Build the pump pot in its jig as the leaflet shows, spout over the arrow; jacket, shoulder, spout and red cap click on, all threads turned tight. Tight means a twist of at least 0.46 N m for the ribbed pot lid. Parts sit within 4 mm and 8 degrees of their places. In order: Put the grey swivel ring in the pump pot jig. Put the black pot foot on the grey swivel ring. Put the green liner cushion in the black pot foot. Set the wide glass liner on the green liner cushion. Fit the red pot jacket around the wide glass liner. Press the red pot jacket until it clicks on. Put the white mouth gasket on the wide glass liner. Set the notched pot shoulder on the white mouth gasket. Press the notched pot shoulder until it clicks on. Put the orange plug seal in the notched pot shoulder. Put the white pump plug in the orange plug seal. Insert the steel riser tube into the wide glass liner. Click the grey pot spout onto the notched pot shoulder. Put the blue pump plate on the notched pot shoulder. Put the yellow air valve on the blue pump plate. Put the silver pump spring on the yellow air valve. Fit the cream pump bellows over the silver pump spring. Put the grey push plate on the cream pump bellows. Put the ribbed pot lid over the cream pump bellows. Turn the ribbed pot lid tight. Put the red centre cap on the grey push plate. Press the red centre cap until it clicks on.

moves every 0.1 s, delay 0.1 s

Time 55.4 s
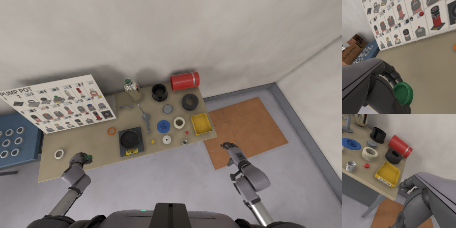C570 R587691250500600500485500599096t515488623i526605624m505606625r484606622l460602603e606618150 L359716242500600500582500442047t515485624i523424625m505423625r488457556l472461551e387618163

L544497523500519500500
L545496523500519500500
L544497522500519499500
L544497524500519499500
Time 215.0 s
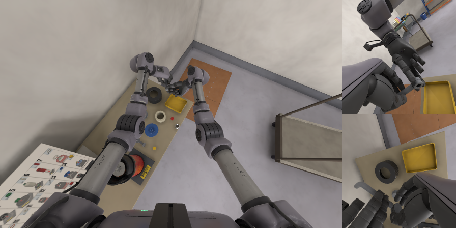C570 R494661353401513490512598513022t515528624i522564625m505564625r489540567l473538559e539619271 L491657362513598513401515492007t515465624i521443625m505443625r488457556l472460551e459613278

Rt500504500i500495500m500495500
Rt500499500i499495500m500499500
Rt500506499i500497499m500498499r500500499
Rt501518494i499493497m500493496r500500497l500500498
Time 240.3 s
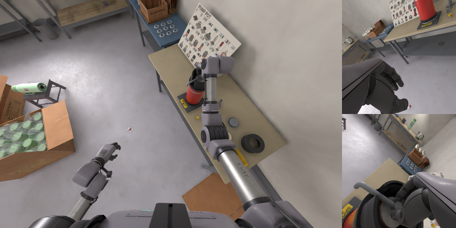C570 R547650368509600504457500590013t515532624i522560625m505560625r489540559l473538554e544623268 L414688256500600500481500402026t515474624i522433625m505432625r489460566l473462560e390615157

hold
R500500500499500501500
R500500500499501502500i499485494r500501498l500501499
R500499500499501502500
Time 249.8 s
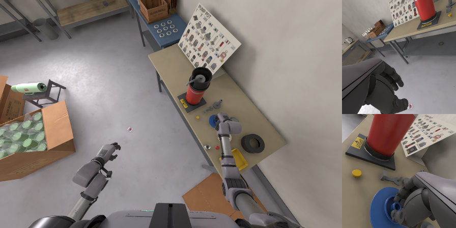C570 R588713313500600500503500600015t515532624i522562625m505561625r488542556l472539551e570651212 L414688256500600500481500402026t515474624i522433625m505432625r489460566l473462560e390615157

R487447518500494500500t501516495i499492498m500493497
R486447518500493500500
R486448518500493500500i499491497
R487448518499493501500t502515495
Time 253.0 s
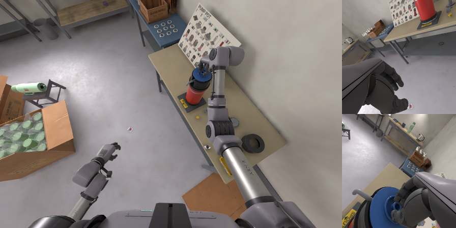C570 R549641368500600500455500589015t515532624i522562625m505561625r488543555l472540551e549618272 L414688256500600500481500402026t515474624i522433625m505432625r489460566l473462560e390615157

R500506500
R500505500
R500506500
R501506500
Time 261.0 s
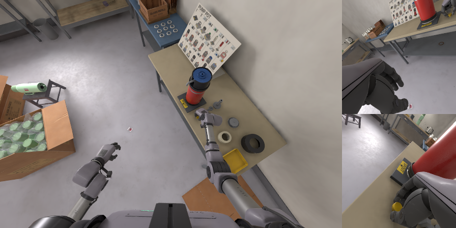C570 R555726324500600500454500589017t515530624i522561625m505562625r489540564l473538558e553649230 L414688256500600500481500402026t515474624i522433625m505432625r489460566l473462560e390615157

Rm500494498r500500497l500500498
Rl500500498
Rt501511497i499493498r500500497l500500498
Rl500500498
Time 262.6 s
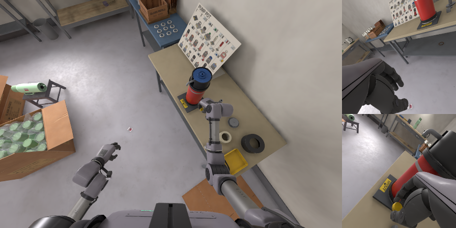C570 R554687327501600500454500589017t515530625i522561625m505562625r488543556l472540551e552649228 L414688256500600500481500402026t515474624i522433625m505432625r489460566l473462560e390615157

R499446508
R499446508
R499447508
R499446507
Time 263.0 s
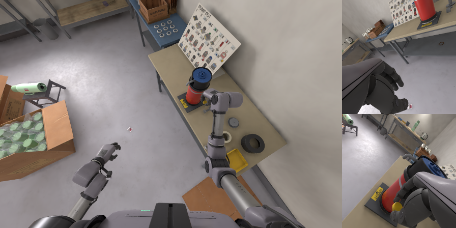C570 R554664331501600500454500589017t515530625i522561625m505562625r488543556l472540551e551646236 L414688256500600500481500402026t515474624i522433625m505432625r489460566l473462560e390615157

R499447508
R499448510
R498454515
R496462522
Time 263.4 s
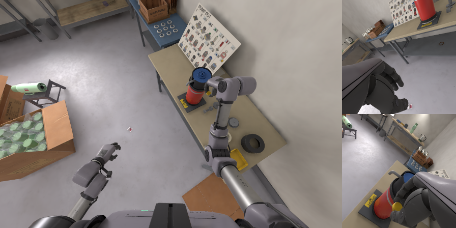C570 R554642334501600500454500589017t515530625i522561625m505562625r488543556l472540551e551640249 L414688256500600500481500402026t515474624i522433625m505432625r489460566l473462560e390615157

R495472530500501500500
R494481537
R492490545
R492497550
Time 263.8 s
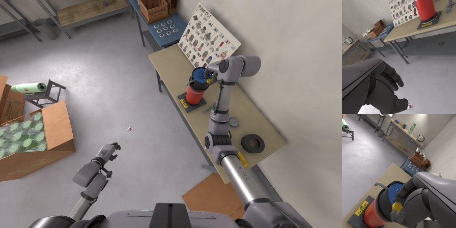C570 R552631348500600500455501589017t515530625i522561625m505562625r488543556l472540551e550629262 L414688256500600500481500402026t515474624i522433625m505432625r489460566l473462560e390615157

R492503548
R493509542
R495517526
R498522509
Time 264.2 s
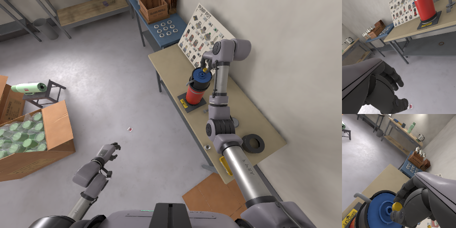C570 R549633367500600499455501589017t515530625i522561625m505562625r488543556l472540551e549616274 L414688256500600500481500402026t515474624i522433625m505432625r489460566l473462560e390615157

R500517500
R500508499
hold
hold
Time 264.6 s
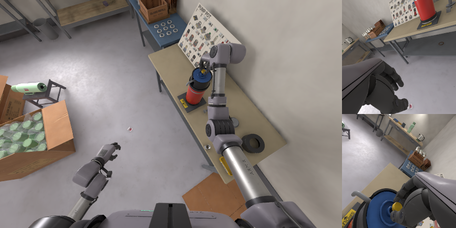C570 R548638368500600500455500589017t515530625i522561625m505562625r488543556l472540551e548617274 L414688256500600500481500402026t515474624i522433625m505432625r489460566l473462560e390615157

R500500500
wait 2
R500503500
R500505499
R500506499
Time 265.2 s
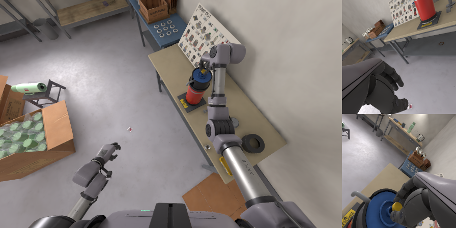C570 R548638368500600500455500589017t515530625i522561625m505562625r488543556l472540551e548617273 L414688256500600500481500402026t515474624i522433625m505432625r489460566l473462560e390615157

R500506500
R500506500t503515496
R500506500
R500506500
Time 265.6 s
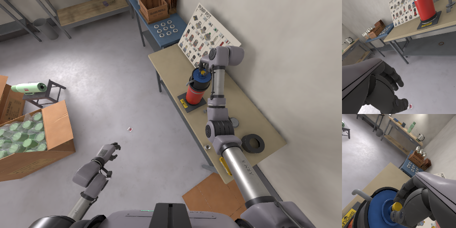C570 R548641368500600500455500589017t515530625i522561625m505562625r488543556l472540551e548618273 L414688256500600500481500402026t515474624i522433625m505432625r489460566l473462560e390615157

R500506500
R500505500
R500503500
hold
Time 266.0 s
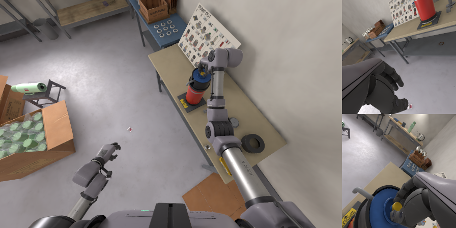C570 R548643368500600500455500589016t516530625i522561625m505562625r488543556l472540551e548619272 L414688256500600500481500402026t515474624i522433625m505432625r489460566l473462560e390615157

R500500499
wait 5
Rt500507498i500496499m500497499
Rt500499500i500499500m500499500
Ri500501500m500501500
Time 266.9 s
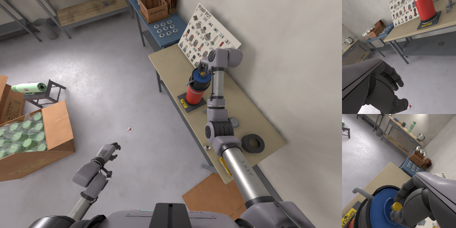C570 R548643368500600500455500589017t516530625i522561625m505562625r488543556l472540551e548619272 L414688256500600500481500402026t515474624i522433625m505432625r489460566l473462560e390615157

hold
Rt501500500i500501500m500502500
Rt500499500i500502500
Rt500495500i501506500m500505500
Ri501507500m500505500r500498505l500499504
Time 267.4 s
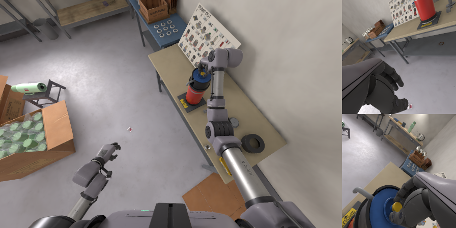C570 R548643368500600500455500589021t516527625i522563626m505564625r488543556l472540551e548619272 L414688256500600500481500402026t515474624i522433625m505432625r489460566l473462560e390615157

Rt499498500r500499505l500499505
Ri500502500r500499505l500499506
Rr500499505l500499505
Rr500499505
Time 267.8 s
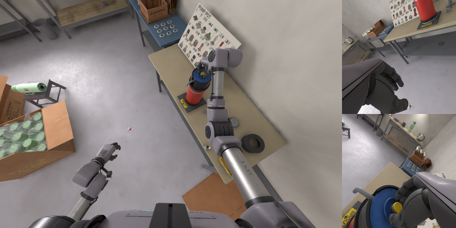C570 R548643368500600500455500589030t515524625i522569626m505569625r488541561l473539555e548619272 L414688256500600500481500402026t515474624i522433625m505432625r489460566l473462560e390615157

R500495500r500499504l500499502
R500487500
R500481501l500500501
R500479501
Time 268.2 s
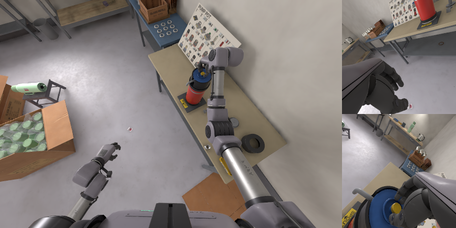C570 R548641368500600500455500589030t515524625i522569626m505569625r489540566l473538559e548618273 L414688256500600500481500402026t515474624i522433625m505432625r489460566l473462560e390615157

R500484500
hold
R500498500
R500500500
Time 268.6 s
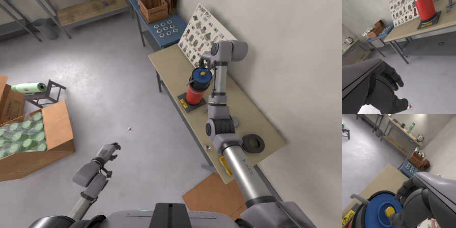C570 R548634368500600500455500589030t515524625i522569626m505569625r489540566l473538559e548616274 L414688256500600500481500402026t515474624i522433625m505432625r489460566l473462560e390615157

R500500500
R501501493t500498500i500502500m500503500
R503500483500501500500t500495500i501506500m500506500
R506501470500502500500t500492500i501508500m500509500
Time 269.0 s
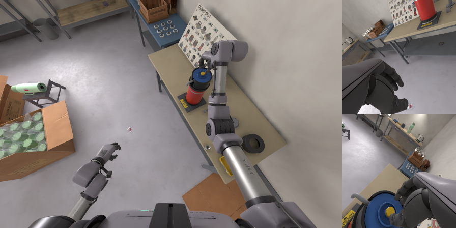C570 R548634367501600500455500589030t515524625i522569626m505569625r489540566l473538559e548617274 L414688256500600500481500402026t515474624i522433625m505432625r489460566l473462560e390615157

R509501457499502500500
R511504450499503500500
R511509450499503500500m500501500
R510516452499503501500i500501500
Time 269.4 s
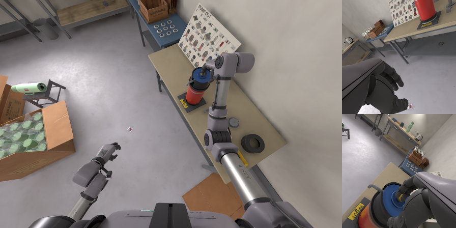C570 R552635351501600500458500591046t515517625i523577626m505578625r489540566l473538559e549629263 L414688256500600500481500402026t515474624i522433625m505432625r489460566l473462560e390615157

R509523455499503501500
R508529457499503500500
R508533459499503500500
R508536459499503500500
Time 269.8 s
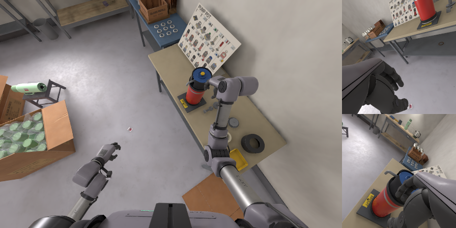C570 R555644331500600500462500593047t515516625i523578626m505578625r489540566l473538559e550641246 L414688256500600500481500402026t515474624i522433625m505432625r489460566l473462560e390615157

R508535460500503500500
R508536459500503500500
R508535459499503500500
R508535460499503500500
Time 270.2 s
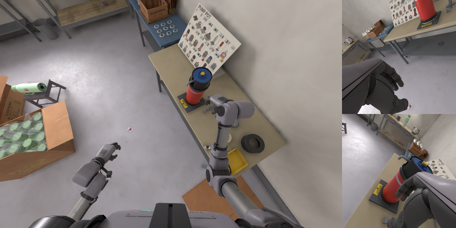C570 R558659313500600500466500594047t515516625i523578626m505578625r489540566l473538559e553650224 L413688256500600500481500402026t515474624i522433625m505432625r489460566l473462560e390615157

R509535460500503500500
R509535460500503500500
R508535460500503500500
R508535459500503500500
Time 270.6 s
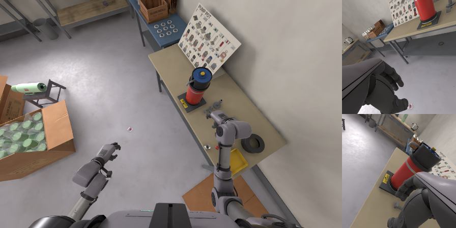C570 R562674296500600500471500596047t515516625i523578626m505578625r489540566l473538559e557653199 L414688256500600500481500402026t515474624i522433625m505432625r489460566l473462560e390615157

R508535459500503500500
R508536459500503500500
R508536459500503500500
R508536461500503500500
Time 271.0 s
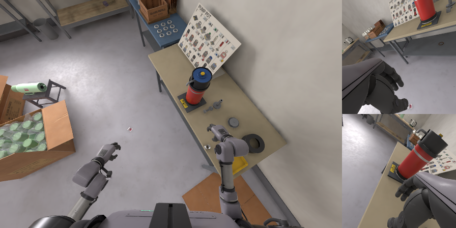C570 R565689279500600500475500597047t515516625i523578626m505578625r489540566l473538559e561648177 L414688256500600500481500402026t515474624i522433625m505432625r489460566l473462560e390615157

R507536466500503500500
R505534476
R502529488
R500520497
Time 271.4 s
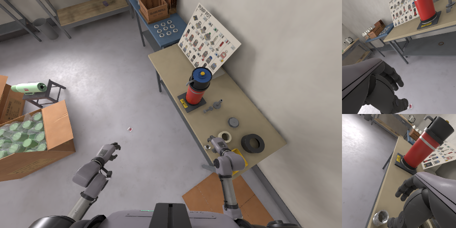C570 R568704264500600500479500598047t515516625i523578626m505578625r489540566l473538559e563642162 L414688256500600500481500402026t515474624i522433625m505432625r489460566l473462560e390615157

R500510501
R500502501
hold
hold
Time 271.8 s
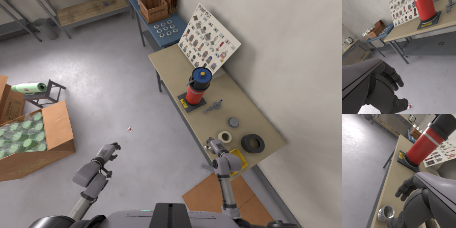C570 R568710263500600500479500598047t515516625i523578626m505578625r489540566l473538559e562642163 L414688256500600500481500402026t515474624i522433625m505432625r489460566l473462560e390615157

hold
R499509500
R499517500500501501500
R499521500
R500520500
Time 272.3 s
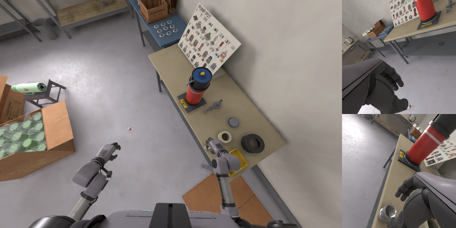C570 R567713263500600500479500598047t515516625i523578626m505578625r489540566l473538559e561643164 L413688256500600500481500402026t515474624i522433625m505432625r489460566l473462560e390615157

R500518500
R499516500
R500510500
hold
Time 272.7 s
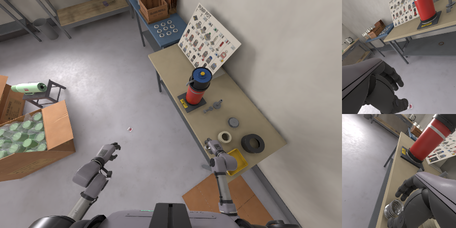C570 R567721264499600500479500598047t515516625i523578626m505578625r489540566l473538559e560644166 L414688256500600500481500402026t515474624i522433625m505432625r489460566l473462560e390615157

hold
Rt500503500i500498500m500498500
Rt500506500i499494500m500495500
Rt500506500m500495500
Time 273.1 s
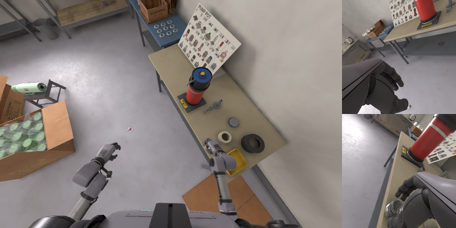C570 R567722264499600500479500598045t515517625i523577626m505577625r489540566l473538559e560644166 L414688256500600500481500402026t515474624i522433625m505432625r489460566l473462560e390615157

Rt500506500i499494500m500495500
Rt500506500i499494500m500495500
Rt500506500i499494500m500495500
Rt500503500i499494500m500495500
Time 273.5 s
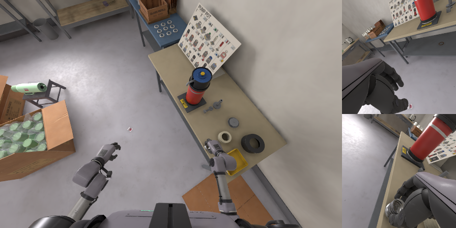C570 R567722264499600500479500598032t515524625i522570626m505571626r489540566l473538559e560644166 L414688256500600500481500402026t515474624i522433625m505432625r489460566l473462560e390615157

Rt500505498i500497499m500499499
Rt501510497i500496498m500497498r500500498l500500498
Rt501515496i500495498m500496498r500500497
Rl500500497
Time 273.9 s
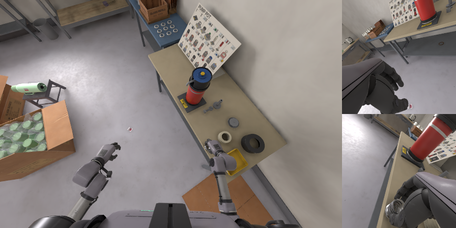C570 R567722263499600500479500598030t515525624i522568625m505570625r489540565l473538559e560644166 L414688256500600500481500402026t515474624i522433625m505432625r489460566l473462560e390615157

Rt501512498i499493499m500495499r500500497
Rr500500497l500500498
Rm500494498l500500498
Rt502512497r500500497l500500498
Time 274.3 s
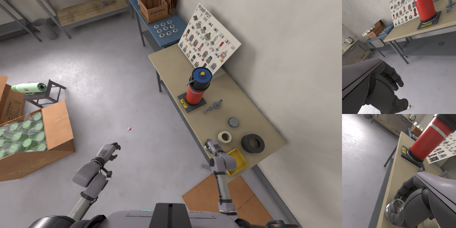C570 R567722263499600500479500598029t514525625i522568626m505570625r489540561l473538556e560644166 L414688256500600500481500402026t515474624i522433625m505432625r489460566l473462560e390615157

hold
Rr500501497l500501498
R500498500
R500491500
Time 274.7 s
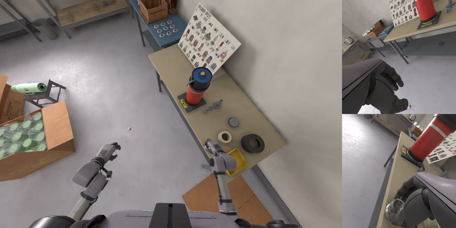C570 R567722264499600500479500598029t515525624i522568626m505570625r488541558l473538554e560644166 L414688256500600500481500402026t515474624i522433625m505432625r489460566l473462560e390615157

R500481501r500501499l500501498
R500470505
R501462511500499500500
R503459523500498500500r500501499l500501499
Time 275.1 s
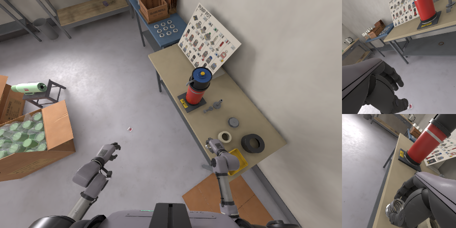C570 R567712265499600500479500598029t515525624i522568626m505570625r488542557l472540551e561643165 L414688256500600500481500402026t515474624i522433625m505432625r489460566l473462560e390615157

R505460534500497500500
R505460540500497500500
R504460539499497500500
R505460539499497500500
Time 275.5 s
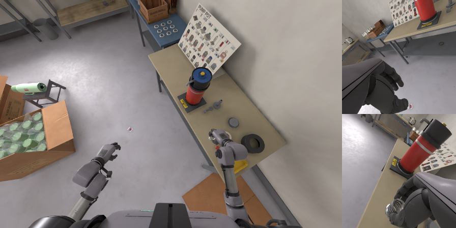C570 R569695279500600500476500597029t515525624i522568626m505570625r488543556l472540551e567646174 L414688256500600500481500402026t515474624i522433625m505432625r489460566l473462560e390615157

R505461539500497500500
R505460540500497500500
R504461539500497500500
R504461538500497500500
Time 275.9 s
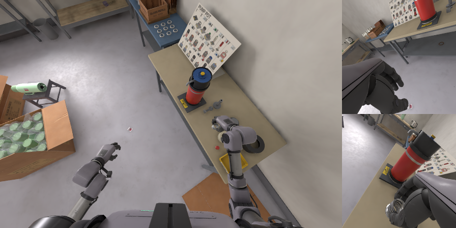C570 R572678295500600499471501596029t515525624i522568626m505570625r488543556l472540551e573650193 L414688256500600500481500402026t515474624i522433625m505432625r489460566l473462560e390615157

R504461539500497500500
R502462539500497500500
R498464540500497500500
R494466540500497500500
